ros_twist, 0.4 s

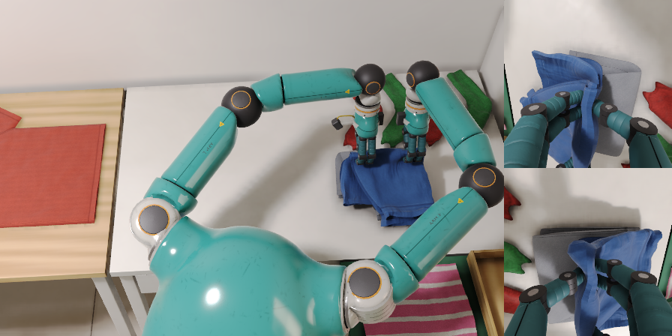R 572 -238 101, -18 -9 -98, -88 -43 20, 4, tips 0 -9 143, 12 12 145, -12 12 145. L 525 -126 101, -16 -9 -98, 88 43 -19, 5, tips 0 10 143, 12 -11 145, -12 -12 146. Base. Camera -483 -234 1377, 55 22 -80, 35 -94 -2

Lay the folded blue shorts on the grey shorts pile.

right_twist: {linear: {x: 0.033, y: 0.017, z: -0.044}, angular: {x: -0.01, y: 0.04, z: 0.00}}
right_gripper: {position: 0.000}
right_thumb: {thumb_x: 0.000, thumb_y: 0.000, thumb_z: 0.000}
right_index: {index_x: 0.000, index_y: 0.000, index_z: 0.000}
right_middle: {middle_x: 0.000, middle_y: 0.000, middle_z: 0.000}
left_twist: {linear: {x: 0.037, y: 0.016, z: -0.045}, angular: {x: 0.00, y: 0.04, z: 0.00}}
left_gripper: {position: 0.000}
left_thumb: {thumb_x: 0.000, thumb_y: 0.000, thumb_z: 0.000}
left_index: {index_x: 0.000, index_y: 0.000, index_z: 0.000}
left_middle: {middle_x: 0.000, middle_y: 0.000, middle_z: 0.000}
cmd_vel: {linear: {x: 0.000, y: 0.000}, angular: {z: 0.000}}
